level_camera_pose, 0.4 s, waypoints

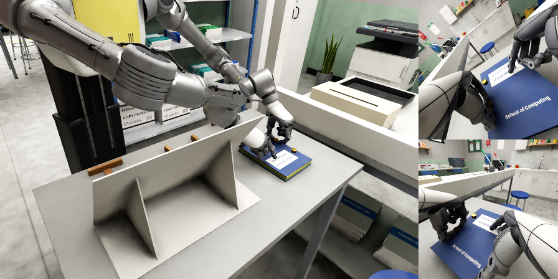R 199 527 757, 29 85 44, 81 3 -59, 73, tips 9 -10 132, 16 110 135, 7 47 81, -11 43 72. L 278 537 828, 2 100 -3, -73 3 69, 7, tips 17 -34 123, 18 -68 124, 7 -47 80, -11 -43 71. Base. Camera 565, 2 55 84, 100 -4 0
R550632439529585544581503441073t500500500i500500500m500500500r500500500 L570634457502600497427503569007t500500500i500500500m500500500r500500500 B500500500

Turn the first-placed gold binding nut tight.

R549635440529585544581503442058t501504501i497487502r501500500 L570635456500600496492504600004t500501499i501509500r500500499
